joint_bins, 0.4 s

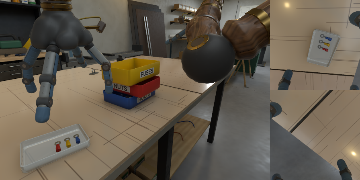R joints -39 52 74 133 -51 -116 14, 557 -407 175, 28 -9 -96, 4 -99 11, 173, tips 0 -97 179, 144 0 160, 0 96 179, -144 0 160. L joints 45 69 -81 112 68 -99 106, 660 152 147, 12 -6 -99, -72 -69 -5, 177, tips 0 99 179, 144 0 159, 0 -98 179, -146 0 158. Torso joints 309. Camera 281 328 280, 62 -70 -35, -76 -65 -1

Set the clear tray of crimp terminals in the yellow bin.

128 128 129 128 129 128 128 227 128 128 128 128 128 128 128 128 128 128 128 128 152 113 117 124 118 129 139 232 128 128 128 128 128 128 128 128 128 128 128 128 129
